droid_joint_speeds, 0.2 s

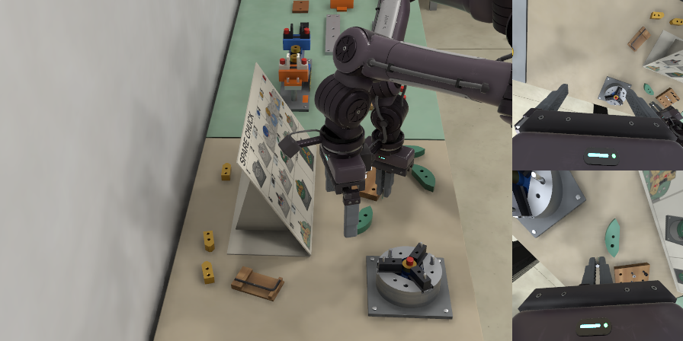R joints 80 65 -112 125 -66 -22 -81, 316 -245 109, 0 0 -100, 75 -67 0, 6. L joints 124 19 -116 91 -76 31 159, 506 80 367, 0 0 -100, 0 -100 0, 110. Torso joints 889. Base. Camera 757 979 1161, -10 -79 -61, -98 16 -5

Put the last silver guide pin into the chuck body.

[0.08, -0.83, 0.15, 0.00, -0.31, 0.09, 0.92, 1.00, 0.00, 0.00, 0.00, 0.00, 0.00, 0.00, 0.01, 0.00, 0.000, 0.000, 0.000, 0.00]
